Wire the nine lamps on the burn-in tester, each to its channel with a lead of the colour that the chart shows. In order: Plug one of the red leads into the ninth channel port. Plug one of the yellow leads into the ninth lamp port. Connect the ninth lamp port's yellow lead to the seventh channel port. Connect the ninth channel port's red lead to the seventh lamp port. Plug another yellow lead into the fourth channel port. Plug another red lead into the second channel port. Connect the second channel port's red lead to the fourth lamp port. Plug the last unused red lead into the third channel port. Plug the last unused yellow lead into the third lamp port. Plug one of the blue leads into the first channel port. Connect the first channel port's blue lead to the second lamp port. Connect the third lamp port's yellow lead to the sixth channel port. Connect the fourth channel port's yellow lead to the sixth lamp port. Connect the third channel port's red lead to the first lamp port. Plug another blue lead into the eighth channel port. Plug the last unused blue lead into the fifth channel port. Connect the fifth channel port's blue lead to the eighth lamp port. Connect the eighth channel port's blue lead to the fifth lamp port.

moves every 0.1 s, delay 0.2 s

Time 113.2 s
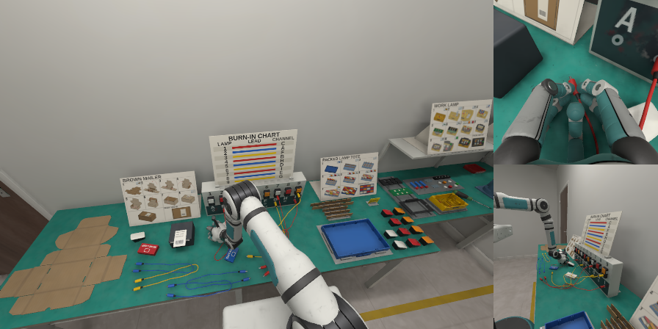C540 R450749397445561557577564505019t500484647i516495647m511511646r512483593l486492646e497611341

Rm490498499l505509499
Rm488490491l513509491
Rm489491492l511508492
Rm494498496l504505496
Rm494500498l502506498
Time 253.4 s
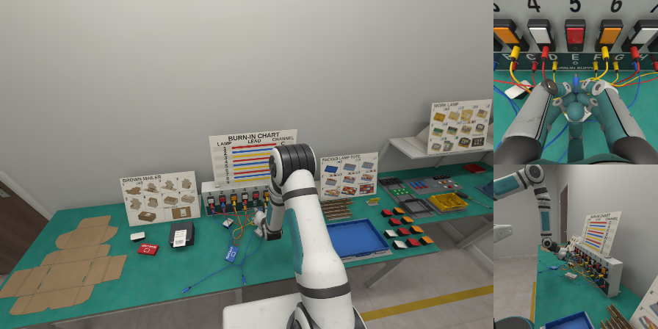C540 R518716404488563577566563459015t500483647i516495647m507506643r512483593l493496643e528576340

R495528533
R497537521
R499535509
R500527501
R501514498
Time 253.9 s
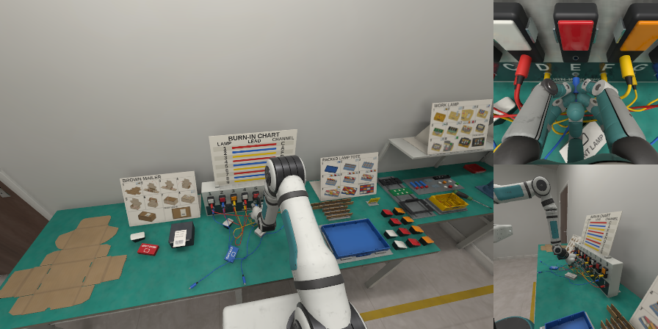C540 R515732418488563577566563459015t500483647i516495647m507506643r512483593l493496643e527593348

hold
hold
hold
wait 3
R499502502498501500500
R498504505497503500500
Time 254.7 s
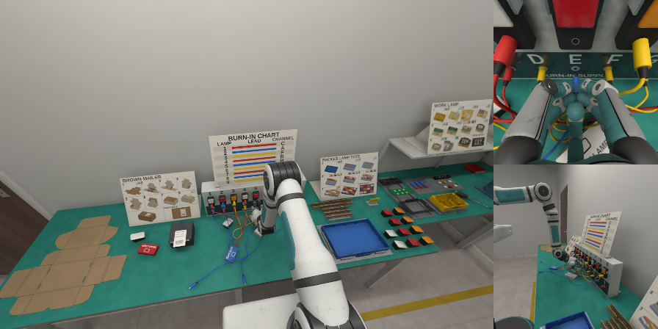C540 R515736418488563577566563459015t500483647i516494647m508505643r512483593l494496642e527597349

R497503507498503500500
R498502507
R499501506499500500500
R499500506
R499499507
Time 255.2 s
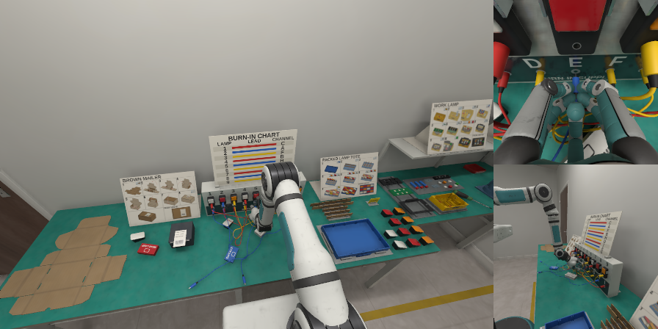C540 R514737422491565575565561455015t500483647i516494647m508505643r512483593l494496642e525598349

R499498508
R498497510
R498496511
R498496511
R498495512l512503492
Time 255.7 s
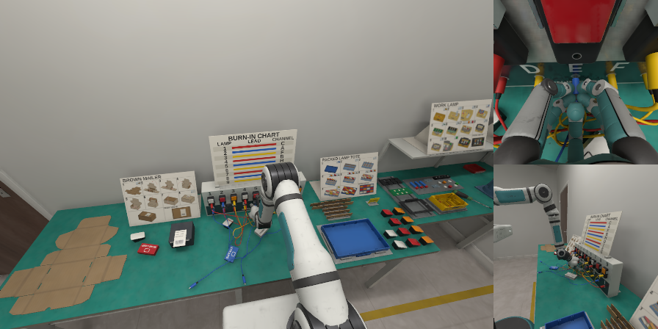C540 R514737425491566574565560454016t500483647i516495647m507507643r512483593l492499643e525598350

R498495512m492488491
Rm492489492l512503492
R499498506
R499500503
R500501499
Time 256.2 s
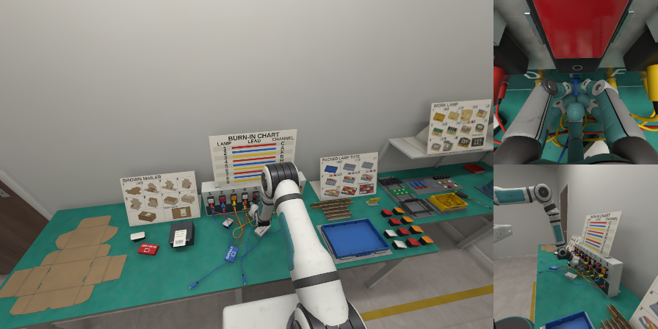C540 R514737426491566574566560454016t500483647i516495647m506508643r512483593l491499643e525598350

R501502496
R501501496
hold
R500499498
hold
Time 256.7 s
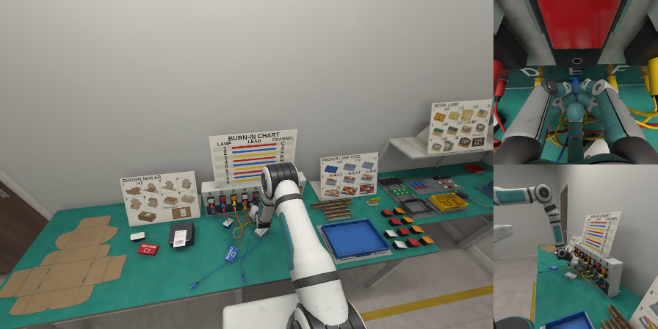C540 R514737425491566575565561455015t500483647i516494647m508505643r512483593l493496642e525598349

hold
Rm504506500l493498500
hold
Rm504506500l493498500
Ri499501499m504507500l492497501
Ri498502499m503505501l495498501
Ri497502498m502503501l497499501
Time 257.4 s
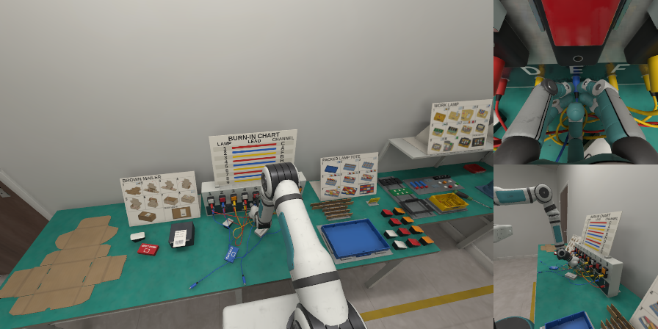C540 R514737424491566575565561455020t500483647i516495647m512511642r512483593l486494642e525598349

Ri496502498l500500501
Ri496501498m500500501
hold
Ri497500499
Ri497499500
Ri498498500
R501498498
R501491489i499499500
R500484479
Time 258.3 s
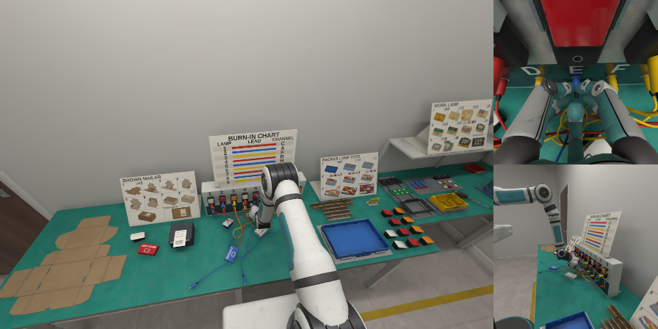C540 R514737424491566575565561455022t500483647i515495647m514512643r512483593l484493643e525598349

R497482470500495501500i501501500m498500501l500501501
R494484464500489501500m497500502l500501502
R494486461500481501500m496500502l501501502
R494486460501474501500m497500502l501501502
R497483459501470501500i501500500
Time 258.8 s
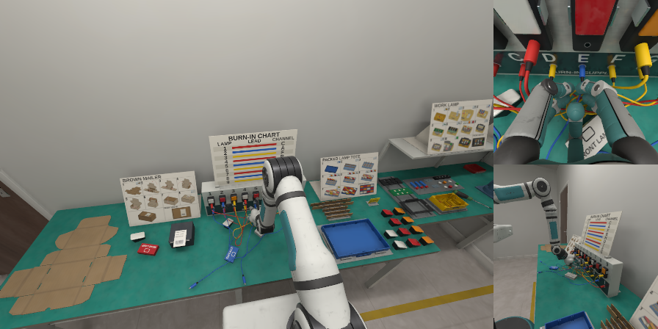C540 R512730410482566573570561463021t500483647i514495647m512513645r512483593l484494645e528587346

R499480458500469501500
R498479459500468501500
R495481460500468502500
R487489463500468502500
R478498466499468501500
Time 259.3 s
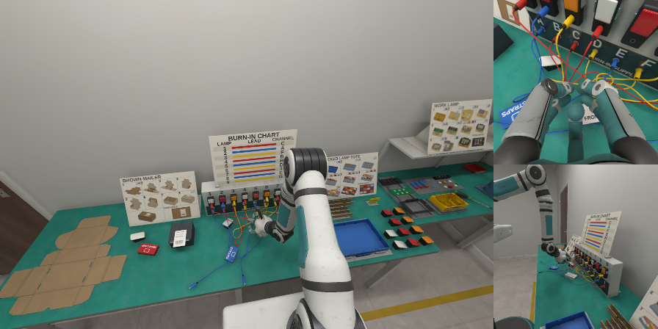C540 R507719385442564550578562510020t500483647i515495647m510513647r512483593l485495646e543578342

R470505469500468501500
R467509472500468501500
R465511473500468501500
R465511474500468501500
R465511474500469501500
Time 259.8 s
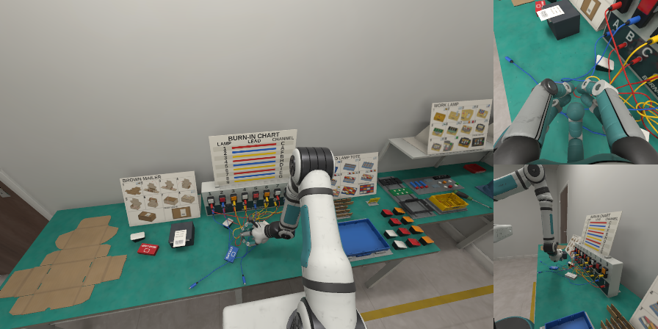C540 R491722368423563510559563551020t500483646i515495647m510513647r512483593l485495646e539582344

R465511474500469501500
R465511473500469501500
R465511474500469501500
R467510476500471501500
R470510477500476501500
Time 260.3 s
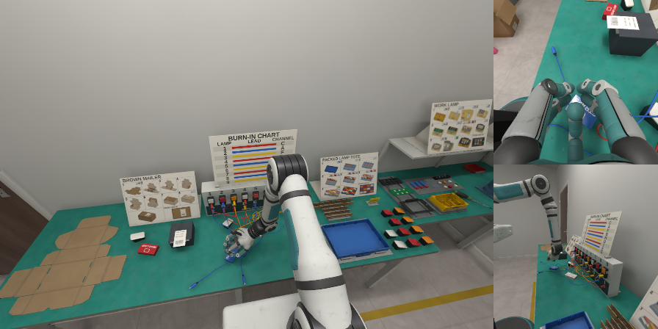C540 R474727354428563470525563573020t500483646i515495647m510513647r512483593l485495646e522591346

R470511475500485501500
R469512474
R474510478500499500500
R483507484
R492503492
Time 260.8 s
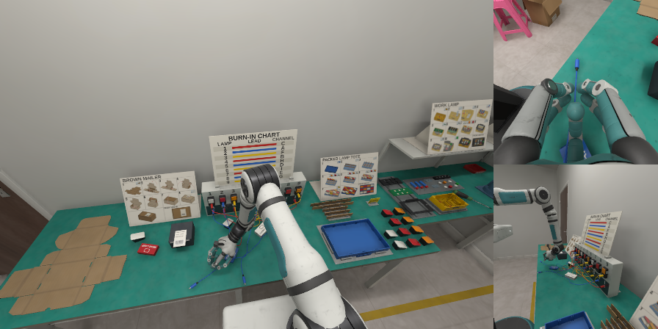C540 R456735339440562449501564577020t500483646i515495647m510513647r512483593l485495646e506598343

R498500497
hold
hold
hold
hold
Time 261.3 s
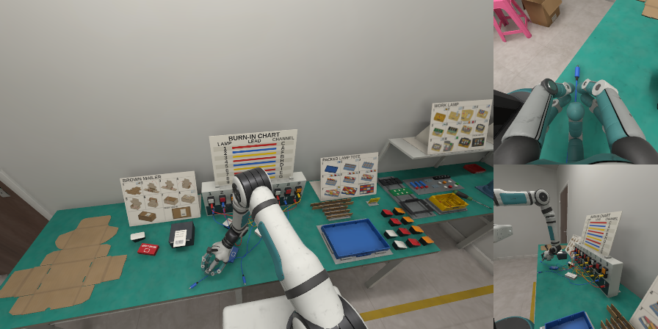C540 R453736337440562450501564577020t500483646i515495647m510513647r512483593l485495646e504599342

hold
R494503493500501501500
R486507487500502501500
R480510482500503500500
R478513482501503500500
R482518485
R488521489
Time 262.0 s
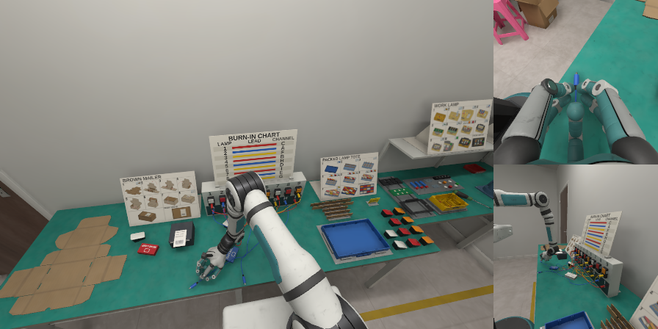C540 R445740331438562452504564577020t500483646i515495647m510513647r512483593l485495646e497603340

R495519494
R499514497
R501507499
Rl499501501
Rm498504501l497503502
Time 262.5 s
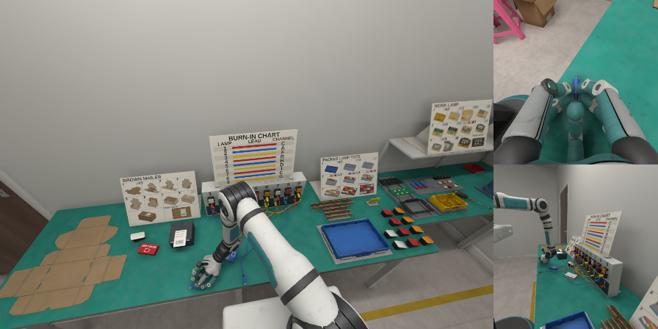C540 R442749328437562452504564577019t500483646i515495647m511511646r512483593l486493646e493611339

Rm496507502l495506502
Rm491497499l505508499
Rm488491493l513510491
Rm490492493l512509491
Rm494498496l505506495
Rm494500497l503505497
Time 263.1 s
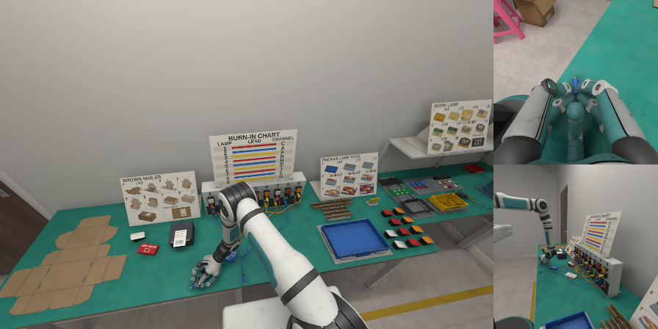C540 R441749328437562453504563577015t500483646i515495647m506507644r512483593l492497644e493611339

R501499499m494500498l503505498
Rl502504498
hold
hold
hold
Rm491488490l514504490
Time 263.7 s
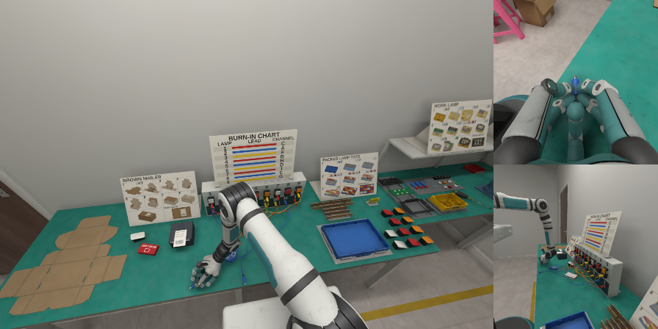C540 R441749328437562453504563577016t500483646i516495647m506508644r512483593l491498643e493611339

hold
hold
Rm491492492l512506491
hold
hold
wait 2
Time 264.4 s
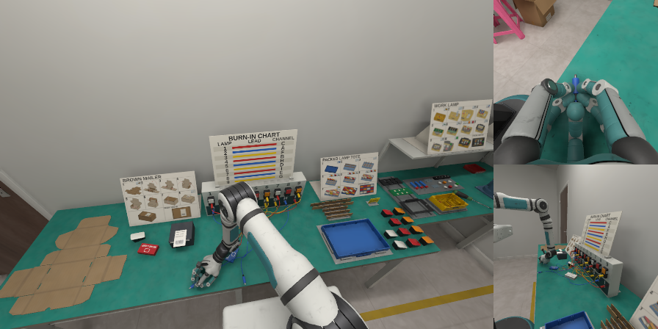C540 R442749328437562453504563577015t500483647i516494647m507506643r512483593l493496643e493611339

hold
R503488501
R506476503
R512465508
R519459512500501501500
R527458517499509501500
R532461519499517500500
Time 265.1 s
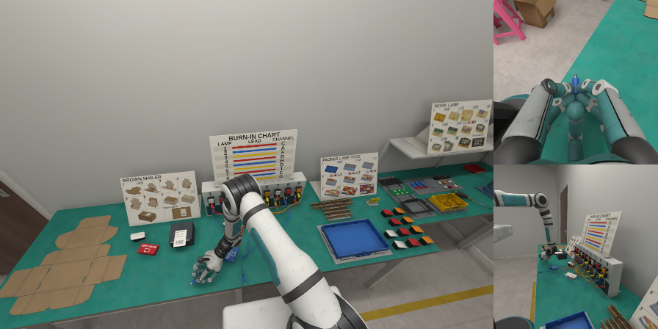C540 R448733333436562454506563577015t500483647i516494647m507506643r512483593l493496643e499598339

R535463521500522500500
R536464521500523500500
R537465521500523500500
R539468521500524500500
R543475520500524500500
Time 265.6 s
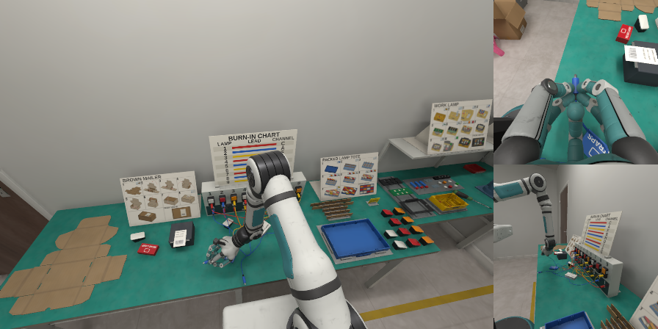C540 R466714345423562484537563568015t500483647i516494647m507505643r512483593l493496643e518577338

R547482519499523500500
R549487519499523500500
R550489519500524499500
R550491518500524499500
R550491518500524500500
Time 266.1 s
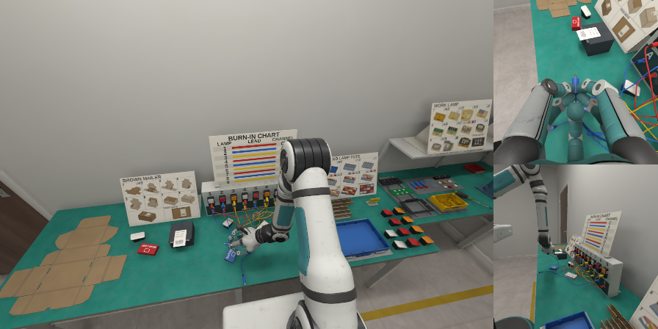C540 R492706357424562519563564545015t500483647i516494647m507506643r512483593l493496643e538566334

R550491518500524500500
R550491519500524499500
R549492519500524499500
R548493521500524499500
R545497526501524499500
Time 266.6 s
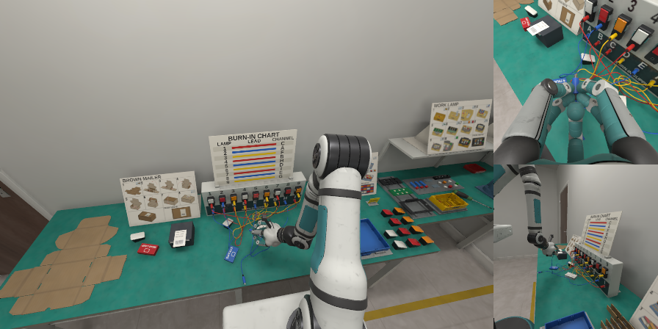C540 R516702368438562547575564516015t500483647i516494647m507506643r512483593l493496643e554561329

R541502531501524499500
R537508536500524499500
R533512539500524500500
R531513541500524500500
R530513541500523499500
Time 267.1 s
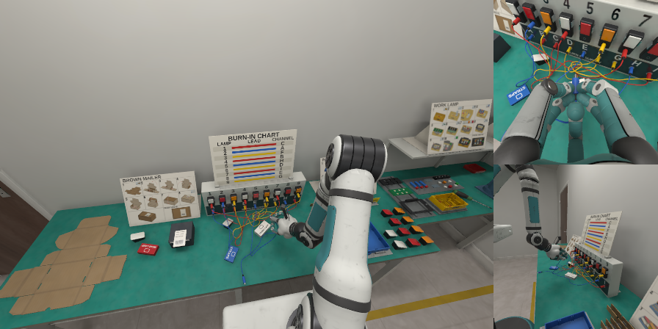C540 R539704386464563569575563482015t500483647i516494647m507506643r512483593l493496643e558564330

R530513541500519499500
R529513540500515499500
R528513540501509499500
R524512539
R518510533
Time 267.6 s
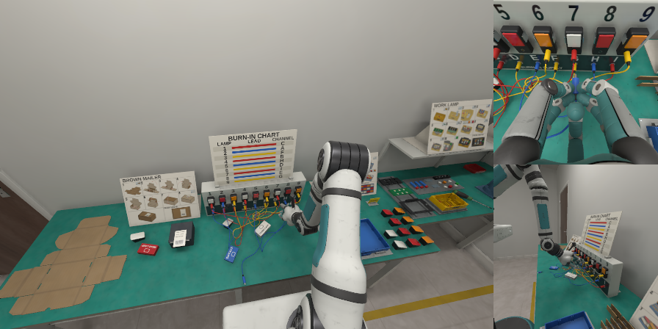C540 R556712408487563577566563460015t500483647i516494647m507506643r512483593l493496643e558573337

R511507524
R505503512
R501500503500500500500
hold
hold
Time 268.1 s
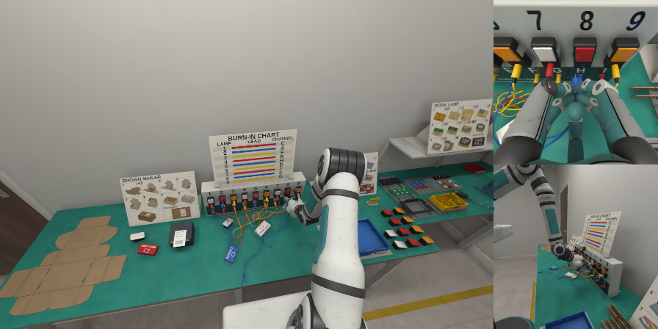C540 R561715419488563577566563459015t500483647i516494647m507506643r512483593l493496643e561579340

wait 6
R499499499
hold
hold
hold
R505500505497500499500
R509501511495500499500
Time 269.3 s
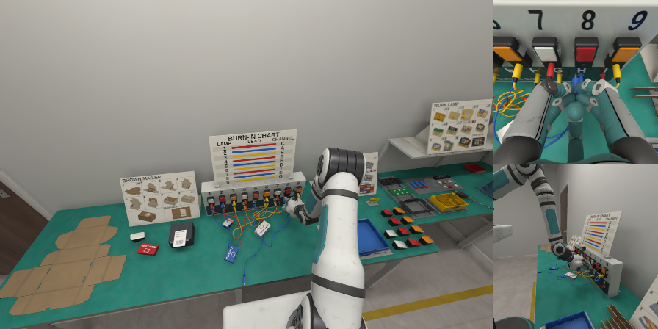C540 R561715419488563577566563459015t500483647i516494647m507506643r512483593l493496643e561579340

R508501514495501500500
R504501513497501500500
R501500511
R499499508
R499498507
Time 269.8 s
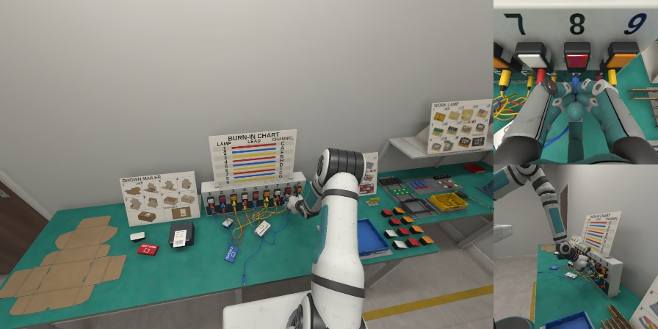C540 R564717425489568573567559455015t500483647i516494647m507506643r512483593l493496643e561580341

R499498507
R498497509
R498496511
R498495511
R499495512m494488492l514502491
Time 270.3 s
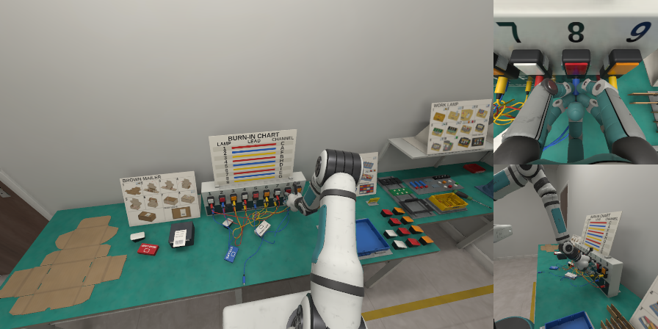C540 R563717428489568572567559454016t500483647i516495647m505509643r512483593l491499643e560581342

R499495511
R499496508m494488492l514503491
R499498506
R500500503l514502491
R500501499
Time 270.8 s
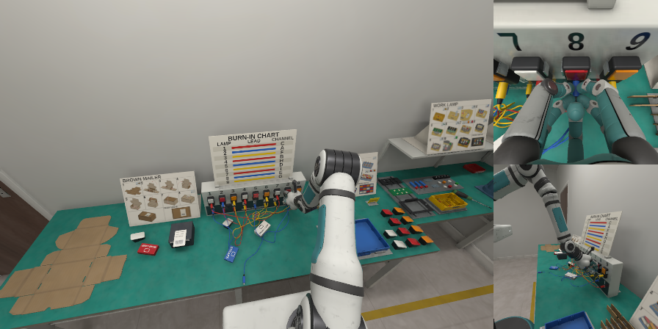C540 R563716430489569572567559454016t500483647i516495647m504510643r512483593l490500643e559581342

R501502496
R501501496
hold
Rm491492493l511506492
Ri499501500l511507492
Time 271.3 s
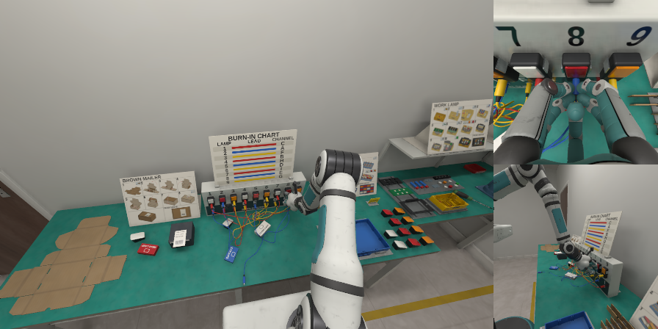C540 R563717428489568573567559455015t500483647i516495647m507506643r512483593l493496642e560581341

hold
Ri498502499
hold
hold
R500499498i500499500
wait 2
Ri499500500m503505500l495499500
Ri499501499m504506500l493498500
Rm504506500
Ri498502499m504506500l493498500
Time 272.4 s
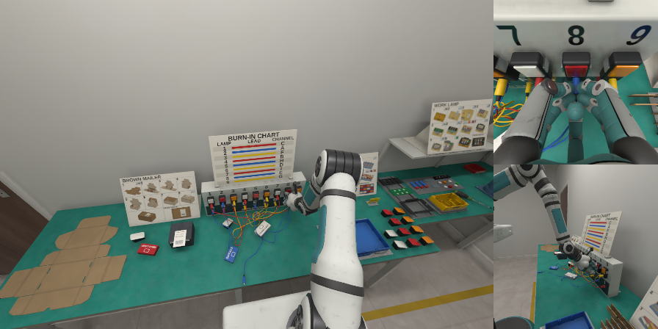C540 R563717428489568573567559455016t500483647i516494647m508508643r512483593l492496642e560581341

Ri498502499m503505501l494498501
Ri498501499m502502501l497499501
hold
Ri500499500
Ri500498500
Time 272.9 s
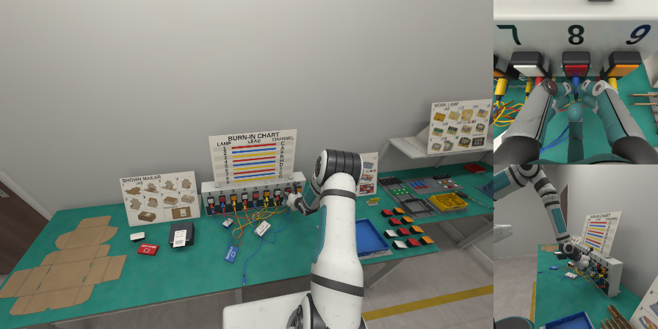C540 R563716428489568573567559455022t500483647i516493648m513514644r512483593l483493643e560581341

Ri501498501
Ri501498501
Ri501498501
Ri501499501
Ri500501500
hold
hold
Ri499501499
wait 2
R500491489
R499484477500499500500
R494489469500495499500m499499501l501500501
R489499467500490499500m497499502l501501502
R487503468500485499500m497498501l502502501
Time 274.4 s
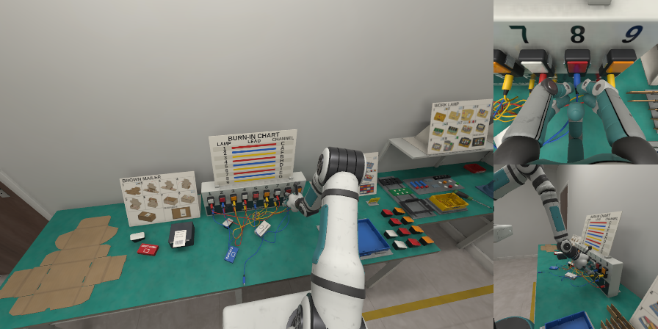C540 R563712421488568573567559456022t500483647i515495647m513514644r512483593l483493643e560575338

R487502470501482499500m498499502l501501502
R488500470501481500500
R489497470501480501500m499500501
R488495470502480502500
R488494471503480502500
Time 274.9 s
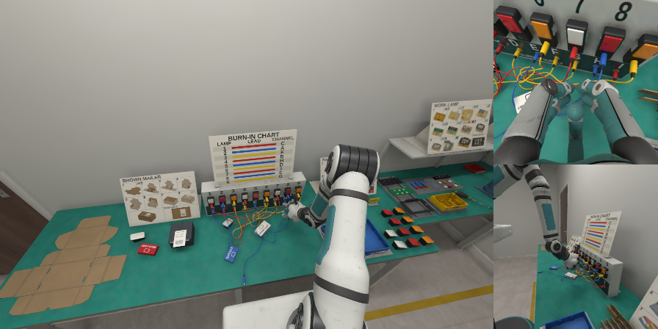C540 R555713405468567567578558478020t500483647i515495647m511513647r512483593l484494646e566573335

R489494471502480502500
R489494471502480502500
R488495471502479503500
R488495472503478503500
R488495472503477503500
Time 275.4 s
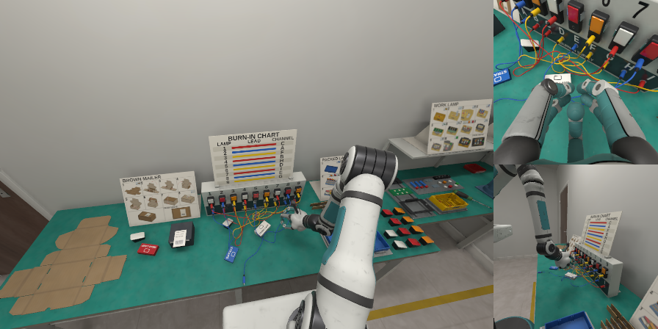C540 R548710389444563554579561510020t500483646i515495647m510513647r512483593l484495646e573572332

R487496472502476503500
R485500474502474502500
R482504477502472502500
R479509481502469502500
R477512485502467501500
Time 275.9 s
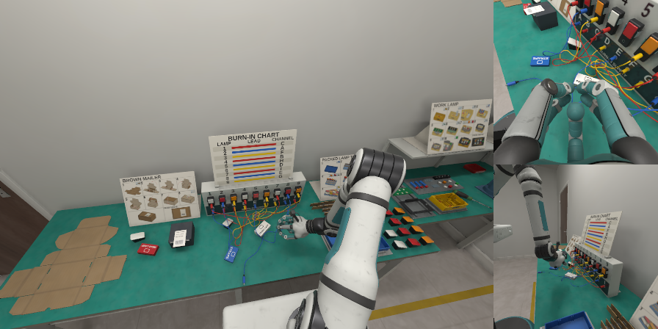C540 R540709374423558526563563545020t500483646i515495647m510513647r512483593l484495646e575576333

R476514487502465499500
R475515488502463499500
R475516489502461498500
R474516490502459497500
R473516489501458496500
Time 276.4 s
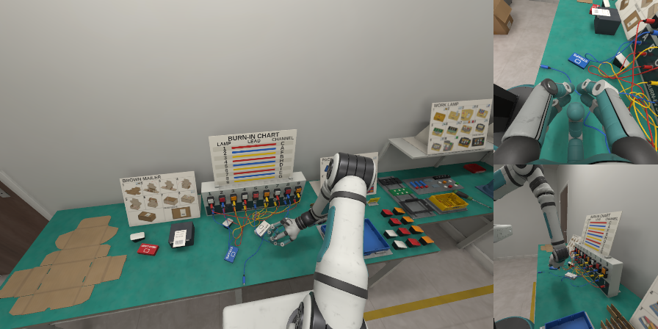C540 R527717365422558476522561576020t500483646i515495647m510513647r512483593l484495646e563587344

R472516489501458495500
R472516488500457494500
R471516488500459494500
R469518485500472495500
R469520483500486497500
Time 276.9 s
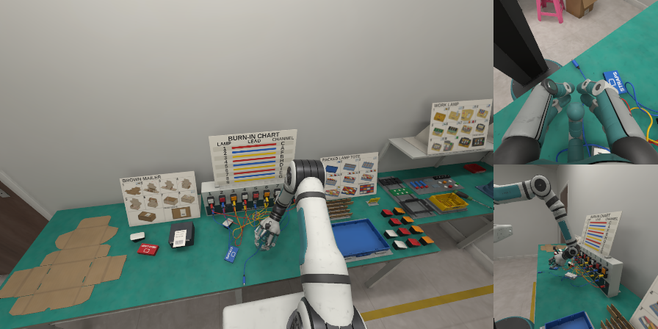C540 R513727357472564428461561569020t500483646i515495647m510513647r512483593l484495646e534599350

R475518484
R482513488
R491506493
hold
hold
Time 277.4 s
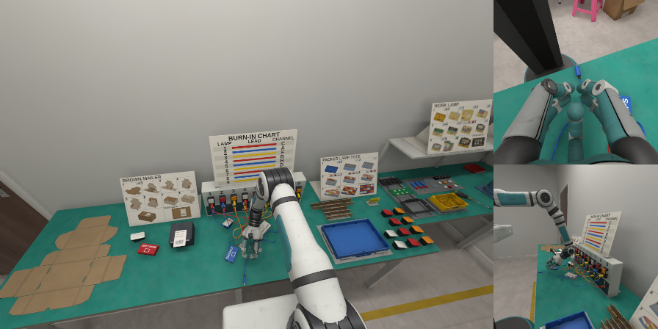C540 R501735351484564425454562563020t500483646i515495647m510513647r512483593l484495646e522605350

hold
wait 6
R502500500
hold
R501499499
hold
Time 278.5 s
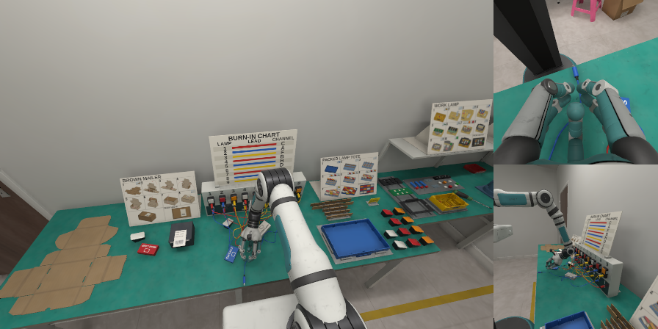C540 R501735351483564425454562564020t500483646i515495647m510513647r512483593l484495646e522605350

R500500498
R499503490
R496507481
R494510475
R493514473
R494519477
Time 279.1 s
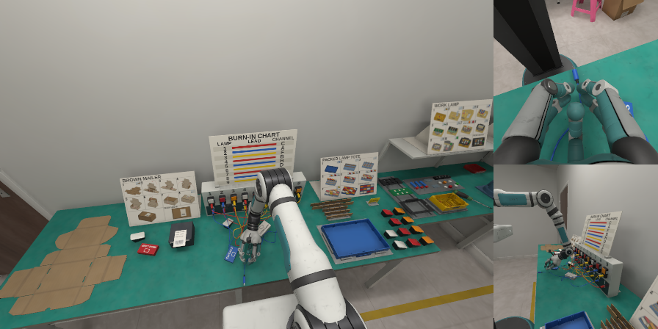C540 R500738345483564425454562564020t500483646i515495647m510513647r512483593l484495646e520605350

R497522484
R499519491
R500514496
R501507498
Rl500501501
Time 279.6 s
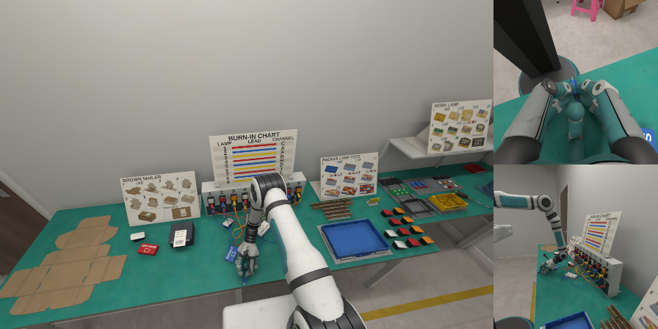C540 R497748336483564425454562564019t500483646i515495647m510512646r512483593l485494646e517612350

Rm498505502l497504502
Rm496507502l496506503
Rm491497499l505507499
Rm487491492l513509491
Rm488492492l511509491
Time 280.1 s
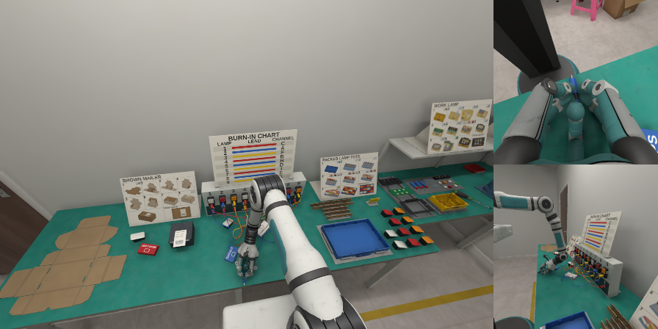C540 R497748337483564425454562564019t500483646i515495647m510511646r512483593l488494647e517612350

Rm493498496l505506496
Rm494500497l504506497
R501499500m494500498
Rm494500498l503505497
hold
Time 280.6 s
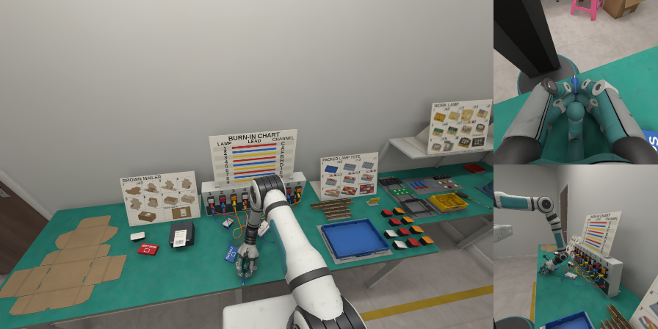C540 R497749336483564425454562564016t500483646i515495647m506508644r512483593l492498644e517613350

hold
hold
Rm492488490l514504490
hold
hold
Rm490492492l511506491
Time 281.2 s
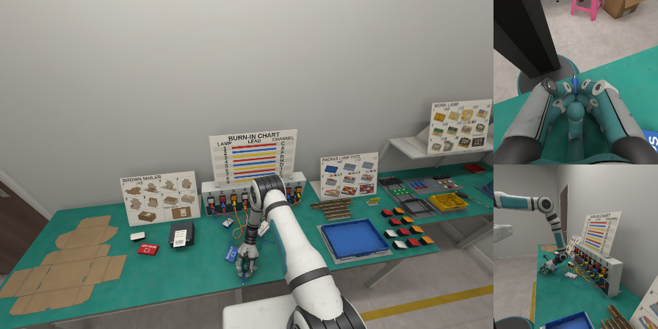C540 R497749336483564425454562564015t500483646i515495647m506506643r512483593l492497643e517613350

Rl511507492
hold
hold
hold
hold
